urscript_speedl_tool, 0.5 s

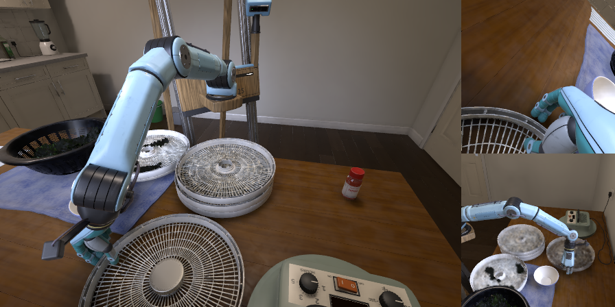R -311 478 289, 18 98 -4, -95 18 24, 33, tips 15 23 124, 23 71 126, 6 71 125, -10 40 66, -22 39 59. Camera 500, -1 54 84, 100 2 0

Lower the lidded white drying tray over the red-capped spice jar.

speedl(in_tool([0.001, 0.001, 0.000, 0.00, 0.00, 0.00]), a=5)
rq_move(167)
set_thumb([0.000, 0.000, 0.000])
set_index([0.000, 0.000, 0.000])
set_middle([0.000, 0.000, 0.000])
set_ring([0.000, 0.000, 0.000])
set_little([0.000, 0.000, 0.000])
